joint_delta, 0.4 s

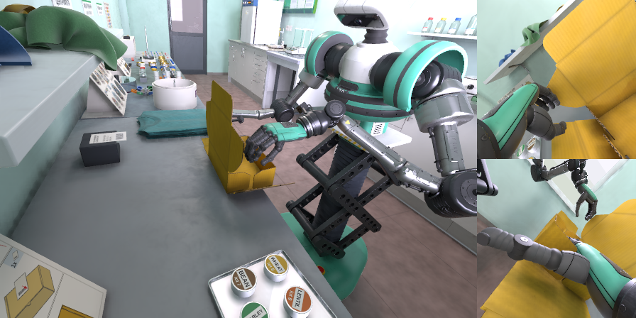R joints 25 20 -9 84 85 -86 -87, 478 -108 771, 8 45 -89, -7 89 44, 96, tips 122 1 32, 26 142 100, 4 153 102, -18 145 97, -39 122 87. L joints 18 47 -27 139 3 -69 50, 488 160 931, 47 -3 -88, -88 7 -47, 37, tips 15 -22 124, 21 -74 125, 4 -74 125, -13 -75 122, -28 -76 109. Torso joints 224. Base. Camera 733 662 1244, -31 -81 -50, -95 32 7

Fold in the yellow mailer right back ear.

R503492497464505496488500t500500500i500501498m500500500r500500500l500501499 L584464488379552561447502t500503500i500500500m500500500r500500500l500500500 T499 B500500500
